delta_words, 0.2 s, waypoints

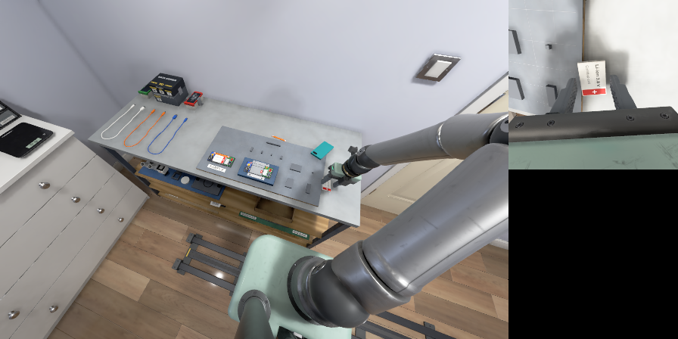R 329 675 357, -23 97 8, 96 24 -17, 48. Base. Camera 707, 0 85 53, 100 0 0

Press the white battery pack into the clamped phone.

R left 2 down 8 tipaway 0 B500500500
